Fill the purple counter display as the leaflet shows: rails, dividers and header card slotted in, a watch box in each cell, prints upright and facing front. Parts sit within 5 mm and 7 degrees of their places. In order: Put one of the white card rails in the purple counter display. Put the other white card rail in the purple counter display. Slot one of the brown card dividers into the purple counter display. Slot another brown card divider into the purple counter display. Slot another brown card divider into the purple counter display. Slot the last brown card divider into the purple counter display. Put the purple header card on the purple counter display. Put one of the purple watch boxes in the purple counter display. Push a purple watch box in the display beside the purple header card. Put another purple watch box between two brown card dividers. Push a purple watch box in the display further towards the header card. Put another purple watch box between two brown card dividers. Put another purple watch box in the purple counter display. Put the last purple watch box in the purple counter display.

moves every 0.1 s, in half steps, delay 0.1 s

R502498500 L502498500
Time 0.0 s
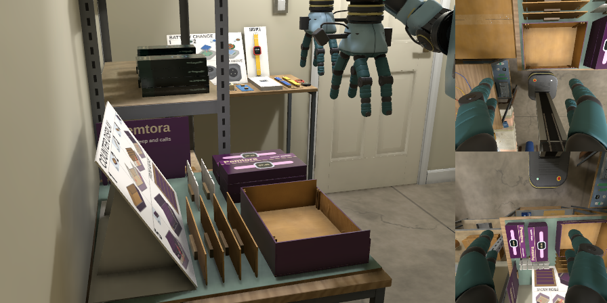C519 R562550549500600500518500402111t519434631i519566631m481566631r481434631e604495613 L561550454500600500482500598112t519566631i519434631m481434631r481566631e625507413

R500498502
R498498511500500502500
R494494526501502504500
R486490544499502506500e521496520 L504500501
R480486564499502506500e534494529
R477486584498502509500e542498537
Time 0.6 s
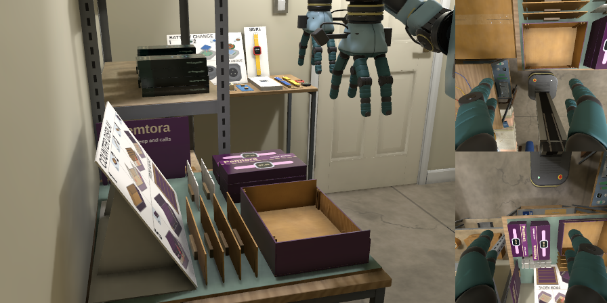C519 R560549553498600500518500402111t519434631i519566631m481566631r481434631e606496615 L561550454500600500482500598112t519566631i519434631m481434631r481566631e625507413

R476486600498502509500e550504546
R479488612495502512500e558512552
R483492621492500510500e565520557
R491502626490496511500e568534560
R498516622485492508500e565548559
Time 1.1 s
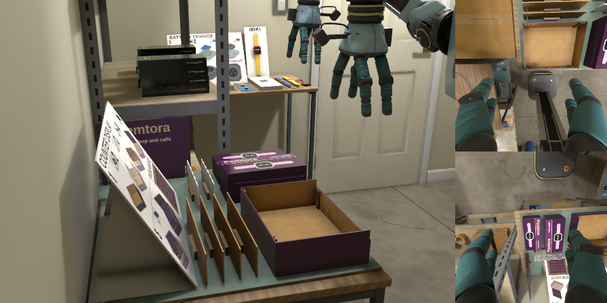C519 R555547574491600496516497401111t519434631i519566631m481566631r481434631e618498626 L561550454500600500482500598112t519566631i519434631m481434631r481566631e625508413

R503532610481488509500e558564556
R505550591477482507500e549578550
R502564567473478506500e534590541
R497578540470474503500e518602531
R492588508468468503500e496606519
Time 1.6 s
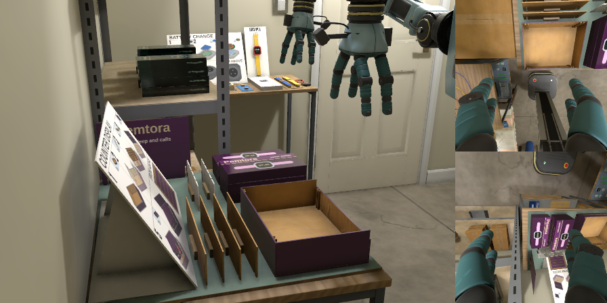C519 R554554597487597478527482405111t519434631i519566631m481566631r481434631e631513639 L562550454500600500482500598112t519566631i519434631m481434631r481566631e625508413

R483596473466462504500e474608504
R478594435468454503500e450610489
R473588404472448505500e430598473
R470572375480440509500e412576457
R471556359486434511500e401546445
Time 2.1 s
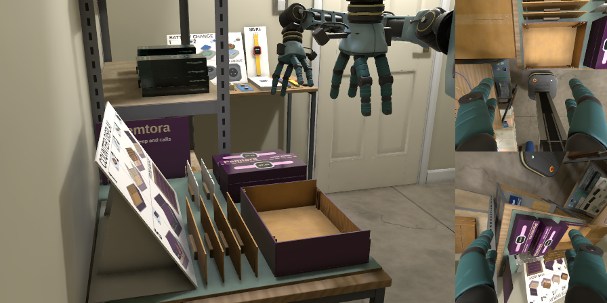C519 R550574590496587452553461425111t519434631i519566631m481566631r481434631e625537639 L561550454500600500482500598112t519566631i519434631m481434631r481566631e625507413

R476542354495430515500e396522436
R479528359505430519500e397500428
R482516373514430523500e404482424
R484506391520432524500e414460424
R482500414525436527500e425442425
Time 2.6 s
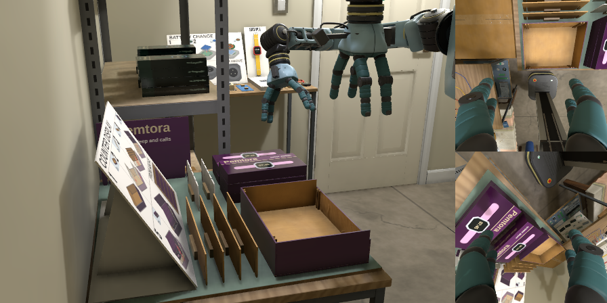C519 R544584560513586451587466464111t519434631i519566631m481566631r481434631e603542626 L561550454500600500482500598112t519566631i519434631m481434631r481566631e625507413

R479492437529442528500e436432429
R476486458533450527500e451428431 Le499500502
R472480478535458525500e462428437
R470476493532464523500e474428444
R472472503530470522500e483436453
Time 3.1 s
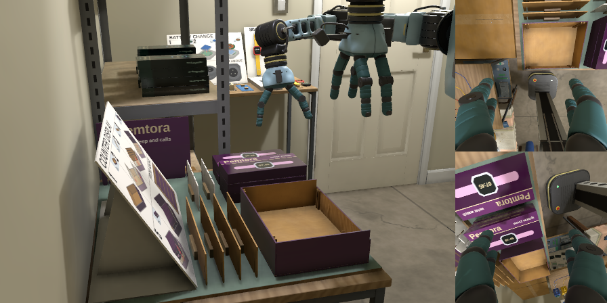C519 R539583547512597478599488500111t519434631i519566631m481566631r481434631e590528611 L561550454500600500482500598112t519566631i519434631m481434631r481566631e625507413

R473474508527476518500e488446458
R478476511522484515500e492458467
R484480510517490512500e496470476
R491488506510494508500e499482486
R499494502
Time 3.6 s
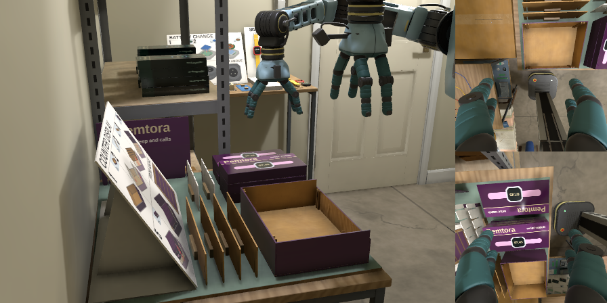C519 R532578549501600498599499517111t519434631i519566631m481566631r481434631e588516603 L561550454500600500482500598112t519566631i519434631m481434631r481566631e625507413

hold
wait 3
R504498501
R506498501
hold
hold
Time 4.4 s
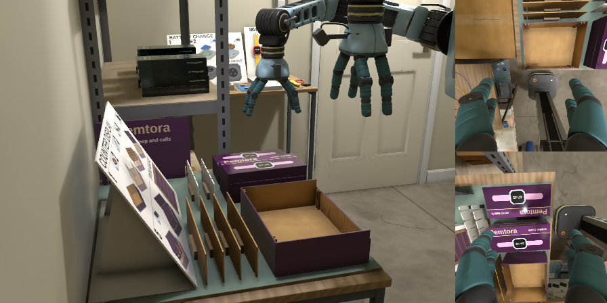C519 R532578549500600500598500518111t519434631i519566631m481566631r481434631e588515602 L561550454500600500482500598112t519566631i519434631m481434631r481566631e625507413

hold
B501500500
B507500501
B517500503
B527499505
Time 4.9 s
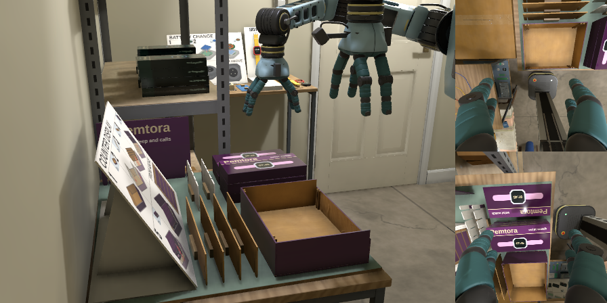C519 R532577549500600500598500518111t519434631i519566631m481566631r481434631e587515602 L561550454500600500481500598112t519566631i519434631m481434631r481566631e624507413

B536499506
B543499507
B547499507
B548498508
B548499508
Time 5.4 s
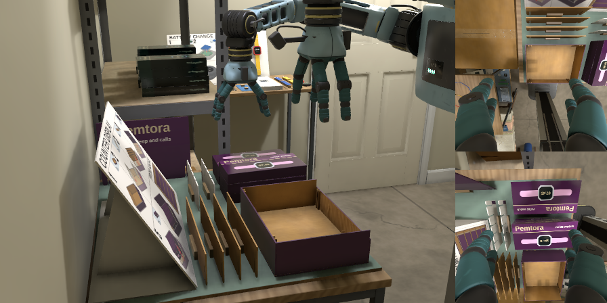C519 R509578542500600500598500520111t519434631i519566631m481566631r481434631e566515597 L540550447500600500479500598112t519566631i519434631m481434631r481566631e608507409

B545499507
B539499506
B530499505
R507496503 B521499503
B511500502
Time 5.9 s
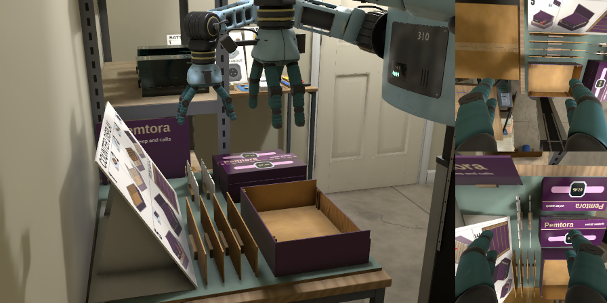C519 R489578535500600500597500523111t519434631i519566631m481566631r481434631e543515591 L522550441501600500477500597112t519566631i519434631m481434631r481566631e589507403

hold
hold
hold
hold
hold
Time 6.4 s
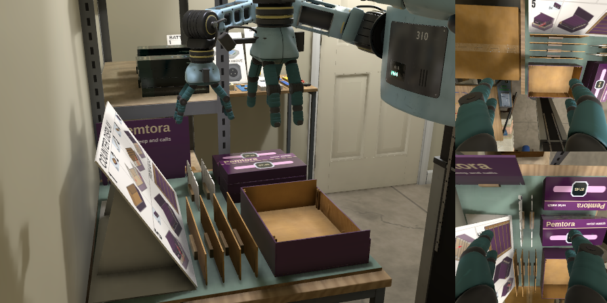C519 R488577534500600500597500523111t519434631i519566631m481566631r481434631e540515590 L522550440500600500477500597112t519566631i519434631m481434631r481566631e587507402

hold
hold
hold
R498516499t500508500i500492500m500492500r500508500 L505506495500490500500t500492500i500508500m500508500r500492500
R487538497t500512500i500488500m500488500r500512500 L503516485500476500500t500488500i500512500m500512500r500488500
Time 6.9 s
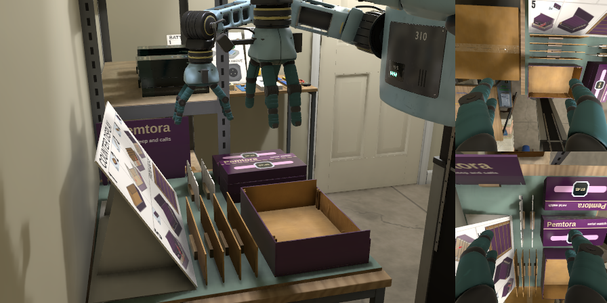C519 R487577534500600500597500523111t519434631i519566631m481566631r481434631e540515590 L521550440500600500476500597112t519566631i519434631m481434631r481566631e587507402

R473576492t500511500i500489500m500489500r500511500 L499534471500452500500t500489500i500512500m500512500r500488500
R463600490500502500500t500511499i500489499m500489499r500511499 L500548457500428500500t500489500i500511500m500511500r500489500
R465602490t500511500i500489500m500489500r500511500 L501564442500406500500t500489500i500511500m500511500r500489500
R471584492t500511500i500489500m500489500r500511500 L503572434500392500500t500489500i500511500m500511500r500489500
R484550493t500512500i500488500m500488500r500512500 L504578429500384500500t500489500i500511500m500511500r500489500
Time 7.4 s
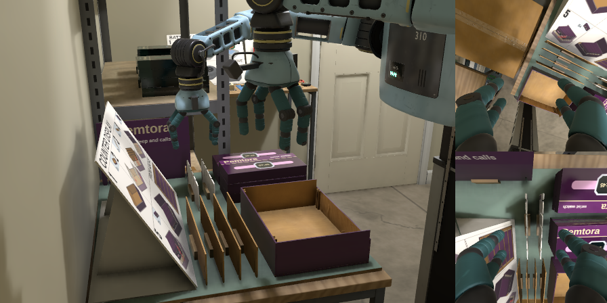C519 R481593533501600500597499522082t519452631i519550631m481550631r481450631e536523584 L520558433500600500441500581083t519549631i519450631m481450631r481550631e589510399

R493522497t500512500i500489500m500489500r500511500 L504578429498382500500t500489500i500511500m500511500r500489500e520524479
Rt500512500i500489500m500489500r500511500 L504574431498386500500t500489500i500511500m500511500r500489500e517518484
Rt500512500i500488500m500488500r500512500 L504568437498394500500t500488500i500511500m500511500r500489500
Rt500512500i500488500m500488500r500512500 L503556450498416500500t500488500i500512500m500512500r500488500
Rt500512500i500488500m500488500r500512500 L502540465498438500500t500487500i500512500m500512500r500488500
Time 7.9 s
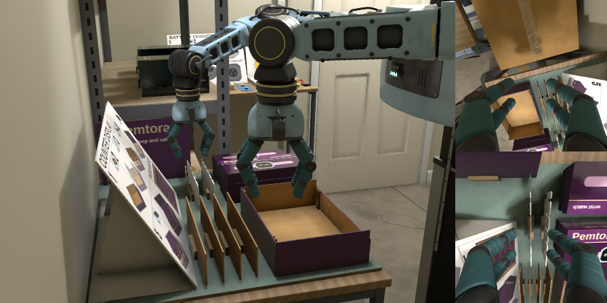C519 R479600532500600500598500522047t519470631i519534631m481534631r481466631e535526581 L521575418500600500400500507049t519531631i519466632m481466632r481534632e594516394

Rt500512500i500487500m500487500r500513500 L501522479498464500500t500487500i500513500m500513500r500487500
Rt500506500i500488500m500488500r500512500 Lt500494499i500513499m500513499r500487499
Rt500504500i500494500m500494500r500506500 Lt500495499i500506499m500506499r500494499
Rt500502499i500497499m500497499r500503499 Lt500498499
Rt500506498i500492497m500492497r500508497 Lt500495499i500505498m500505498r500495498
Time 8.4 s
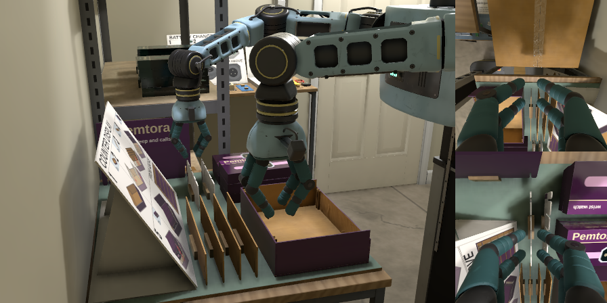C519 R479600532500600500598500522016t519484631i519517632m481517632r481483632e535526581 L520580413500600500402500478018t519516631i519483631m481483631r481517631e594518393

Rt500501500i500498500m500498500r500502500 Lt500499500i500503500m500503500r500497500
L502500501t500498499i500506498m500506498r500494498
Lt500501501i500500501m500500501r500500501
Lt500497499i500504499m500504499r500496499
Rt500499500 L505498503t500502501i500497501m500497501r500502501
Li500498501m500498501
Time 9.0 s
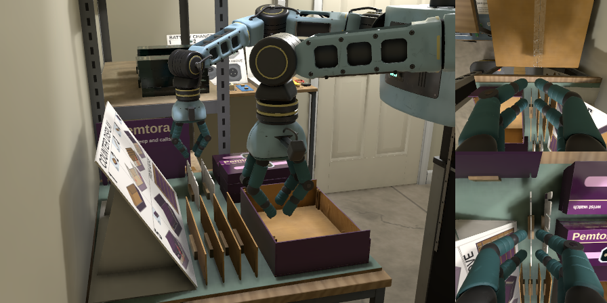C519 R479600532500600500598500522012t519486631i519515631m481514631r481486631e535526581 L520580413500600500402500479010t519513630i519487630m481487630r481513630e594518393

Lt500502501i500498501m500498501r500502501
hold
hold
R502508501
R502520501
R502540501
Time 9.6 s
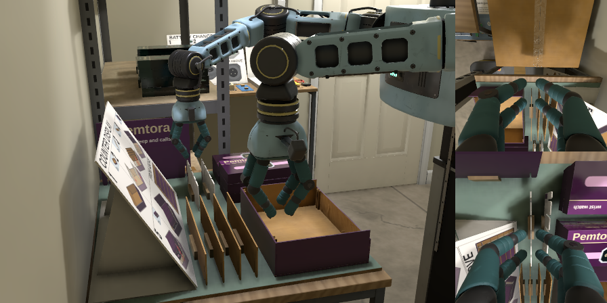C519 R479600532500600500598500522013t519485631i519515631m481515631r481485631e535526581 L521580413500600500402500479013t519514631i519485631m481485631r481514631e595518393

R500556502500502502500
R500560502
R502556501t500505500i500494500m500494500r500506500
R502538501
R502522501t500505500i500494500m500494500r500506500
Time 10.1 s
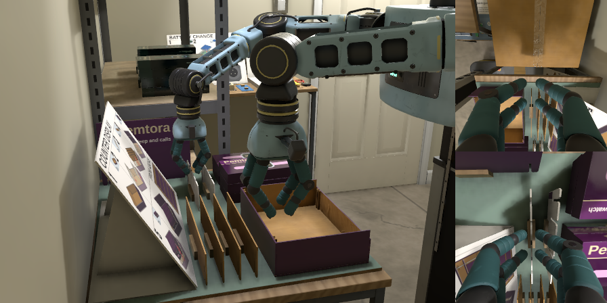C519 R478612532500600500598500521008t519488631i519512631m481512631r481488631e534532579 L521580413500600500402500479013t519514631i519485631m481485631r481514631e595518393

Rt500505500i500494500m500494500r500506500
Rt500505500i500495500m500495500r500505500
Rt500502500i500498499m500498499r500502499
R502496501t500504498i500492496m500492496r500508496
R502480501t500508495i500485492m500485492r500515492
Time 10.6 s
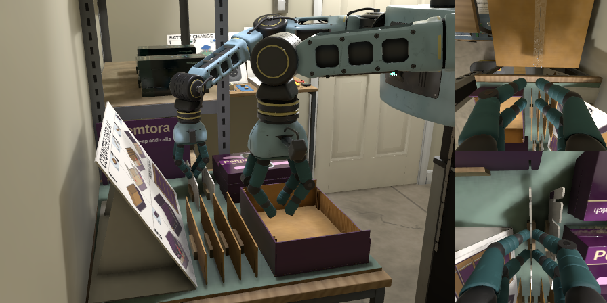C519 R478614532500600500598500521000t519492632i519508632m481508632r481492632e534533579 L521580413500600500402500479013t519514631i519485631m481485631r481514631e595518393

R502458501t500511494i500482490m500481490r500518490
R504432499
R509416494500496500500t500510495m500483491
R521412476500484500500e501454498
R538416454500466498500
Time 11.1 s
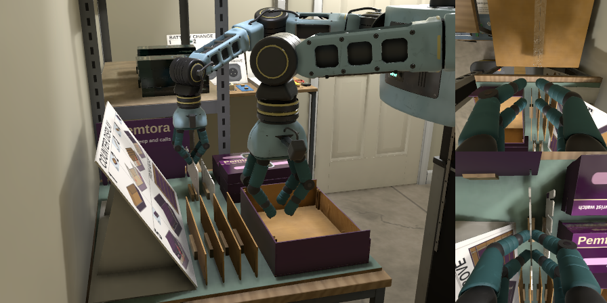C519 R479602531499600500597501522000t519493630i519506631m481507631r481493631e535528581 L521580413500600500402500479013t519514631i519485631m481485631r481514631e595518393

R562422424501436498500
R581428399501410498500
R595440379502392500500
R603456371500386500500
R606474366500386498500
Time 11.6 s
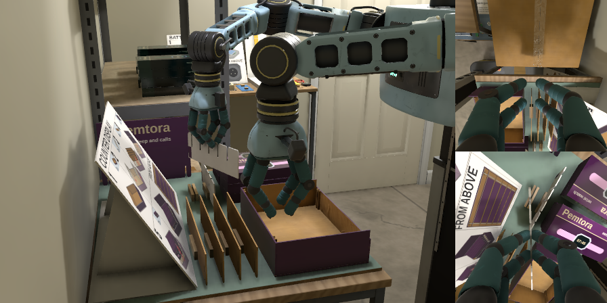C519 R493587512499600501570500572000t519493630i519506631m481507631r481494631e535519577 L521580413500600500402500479013t519514631i519485631m481485631r481514631e595518393

R606490366500386498500
R606504366500388498500
R606514368500394498500
R606524368500420498500
R606530368498450499500e525520379
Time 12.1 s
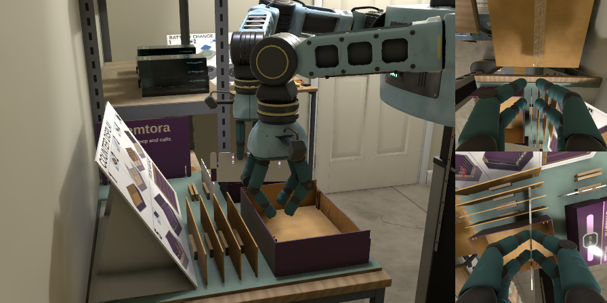C519 R516586482500600501494499600000t519493630i519506631m481507631r481494631e534519558 L521580413500600500402500479013t519514631i519485631m481485631r481514631e595517393

R606534368
R603532371
R594526383
R579518401
R558508431
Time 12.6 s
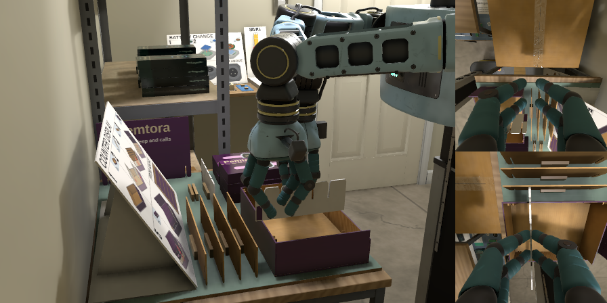C519 R537592454500600501478499598000t519493630i519506631m481507631r481494631e543524531 L521580413500600500402500479013t519514631i519485631m481485631r481514631e595517393

R537502458
R518498481
R507498494498500500500
hold
hold
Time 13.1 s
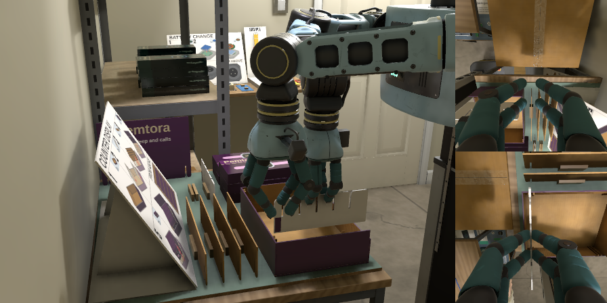C519 R543593446500600501479499598000t519493630i519506631m481507631r481494631e549526522 L521580413500600500402500479013t519514631i519485631m481485631r481514631e594517393

hold
hold
hold
R499498506
hold
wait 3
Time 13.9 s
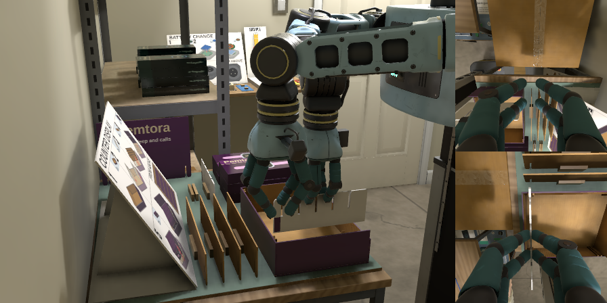C519 R543593446500600500479500598000t519493630i519506631m481507631r481494631e549526522 L521580413500600500402500479013t519514631i519485631m481485631r481514631e594517393

R505504503
R508508506500502500500
R508516506m500482490
R503522505
R501526504
R499526502
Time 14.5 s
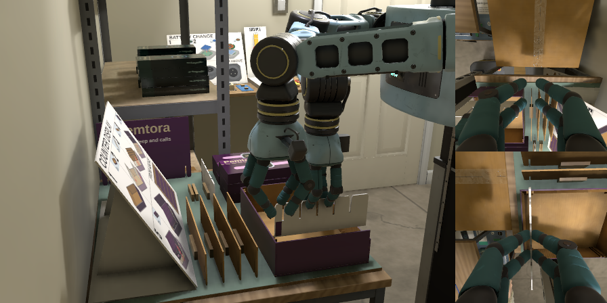C519 R544596447500600500479500598000t519493630i519506631m481507631r481493631e548527522 L521580413500600500402500479013t519514631i519485631m481485631r481514631e594517393

R499522502
R499520502
R499526502
R500534502
R500542502
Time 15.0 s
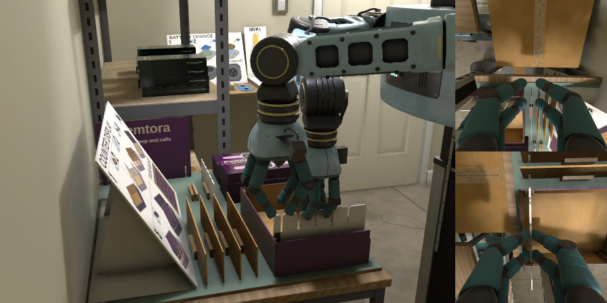C519 R543602447500600501479500598000t519493630i519506631m481507631r481493631e549530521 L521580413500600500402500479013t519514631i519485631m481485631r481514631e594517393

R503544503
R503534503
Rt500507497i500488494m500486493r500513494
R503502503t500502499i500496498m500495498r500504498
R503488503t500499500i500501500m500501500r500499500
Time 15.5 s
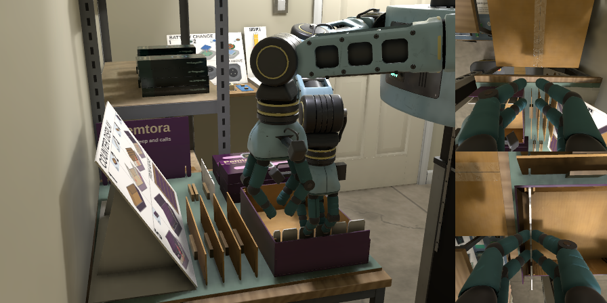C519 R543609446500600501479500598000t519493630i519506631m481507631r481493631e550535520 L521580413500600500402500479013t519514631i519485631m481485631r481514631e594517393

R501462504t500497500i500503500m500503500r500497500
R499436504t500495500i500505500m500505500r500495500
R495440514500506500500t500494500i500507500m500507500r500493500
R484458528500514498500t500496500i500505500m500505500r500495500
R466482557501528496500
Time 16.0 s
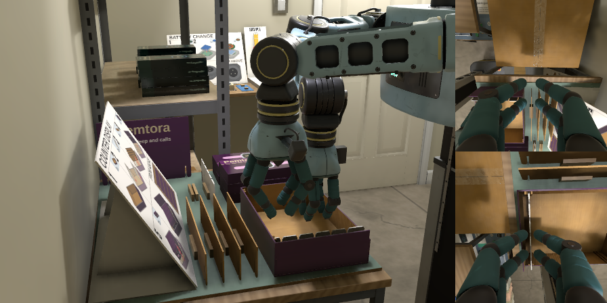C519 R543600447500600500481500598010t519487631i519513631m481513631r481487631e548530522 L521580413500600500402500479013t519514631i519485631m481485631r481514631e594517393

R445494587501542496500
R424500615503556495500
R412500634505566495500t500500501
R408500643504572493500
R407502645506574492500e468488617
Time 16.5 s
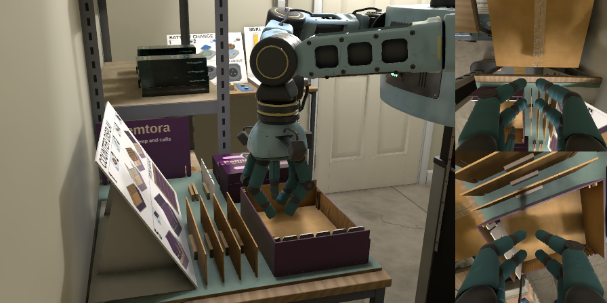C519 R528599468503600500518499598012t519486631i519514631m481515631r481485631e538526540 L521580413500600500402500479013t519514631i519485631m481485631r481514631e594517393

R405502646508574492500e479492610
R405502646509574494500e487494600
R405502646509574494500e493500592
R405502646509574494500e499500584
R406502648511574495500
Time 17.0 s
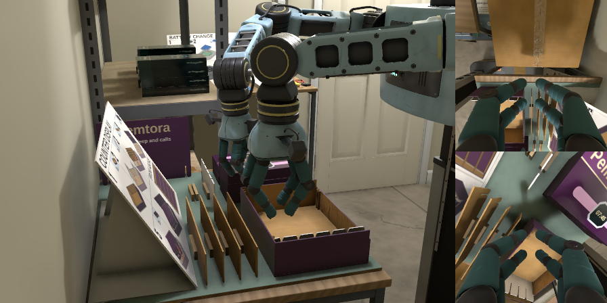C519 R508600500509600501567493574012t519486631i519514631m481515631r481485631e533524565 L521580413500600500402500479013t519514631i519485631m481485631r481514631e595517393

R407502643511572495500
R414502633511568495500
R425502616511560495500
R445500589510544498500
R463500560506528501500
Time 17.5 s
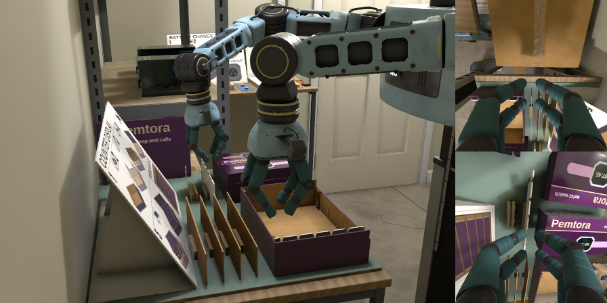C519 R489600528515599502594485531012t519486631i519514631m481515631r481485631e534525578 L521580413500600500402500479013t519514631i519485631m481485631r481514631e595517393

R483500531504514501500
hold
hold
hold
hold
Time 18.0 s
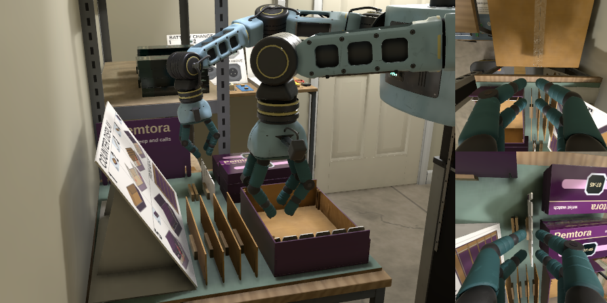C519 R486600534515599503596485522012t519486631i519514631m481515631r481485631e535526580 L521580413500600500402500479013t519514631i519485631m481485631r481514631e595517393

hold
hold
R504498499
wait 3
R504510501 L499504515
R505520503 L495512532
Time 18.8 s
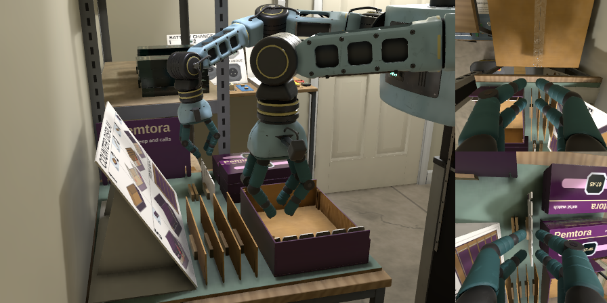C519 R486600533515599504596485522012t519486631i519514631m481515631r481485631e535526580 L521580413500600500402500479013t519514631i519485631m481485631r481514631e595517393

R509540504 L488526562
R509554504500502498500 L480540591
R511560504 L471552622500498502500
R511556504t500506500i500495500m500495500r500505500 L467560639
R509538504 L468562643
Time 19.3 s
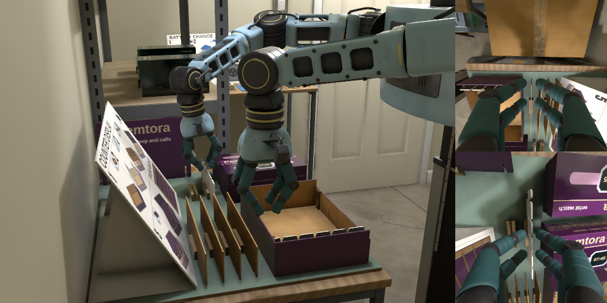C519 R487610534516599503596484521012t519486631i519514631m481514631r481485631e534530579 L516588430500600499402500478013t519514631i519486631m481486631r481514631e587519398

R507520503t500506500m500495500r500505500 L471560636502500501500e426522577
Rt500506500i500495500m500495500r500505500 L479548610
Ri500495500m500495500r500505500 L484534582
Rt500501499i500499500m500499500r500505500 L492520545
Rt500505498i500495498m500494498r500504498 L497508521
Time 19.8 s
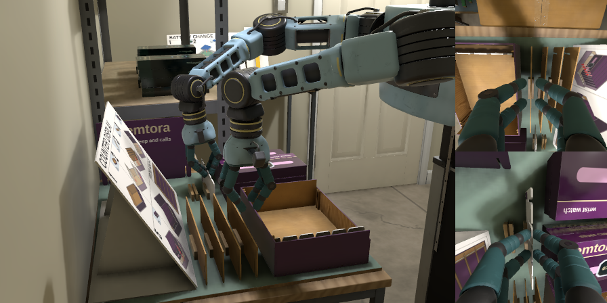C519 R488614534516599503596484521000t519493632i519509632m481509632r481492631e534532579 L511599455500600500402500478013t519514631i519486631m481486631r481514631e573523413

R502494501499500506500t500508496i500490495m500489495r500508496
R504488501497500513500t500510495i500487493m500486492r500511493
R507478503495500524500m500487493r500511494
R507466503494500526500
R506440501494494520500e512458534
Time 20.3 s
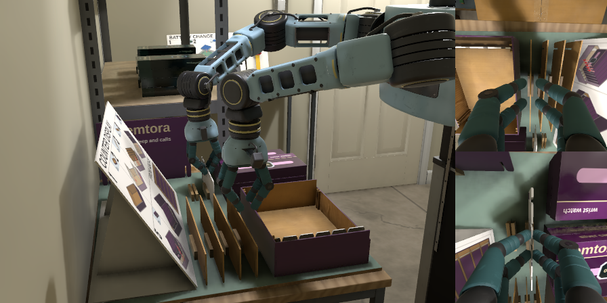C519 R488612534506600502597493521000t519494631i519508631m481507631r481494630e535530583 L510600457500600500402500478013t519514631i519486631m481486631r481514631e571524414

R503414497496486509500
R503398487499466502500
R506392472500446498500
R525398439501424498500
R550408408501408498500
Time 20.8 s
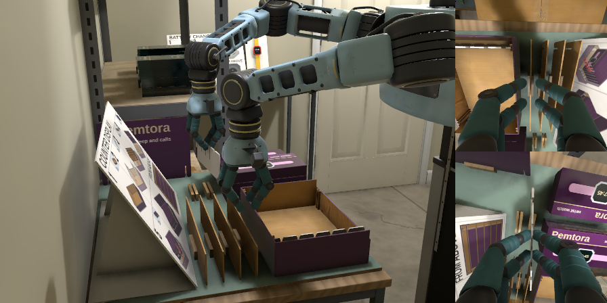C519 R488593531500600499590500543000t519495631i519508630m481507630r481493630e538521588 L510600457500600500402500478013t519514631i519486631m481486631r481514631e572524414

R585440389500398500500
R613470389500396500500
R635498402500396500500e493490463
R647516416500398498500e494494465
R642530433498404499500e494500466
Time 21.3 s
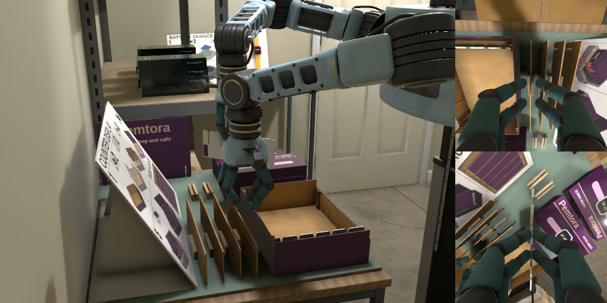C519 R509584509500600501535499593000t519495631i519508630m481507630r481493630e536516580 L510600457500600500402500478013t519514631i519486631m481486631r481514631e571524414

R630540449498412499500
R595544469500432498500
R562540483500452498500
R531528493499474496500
R514514499
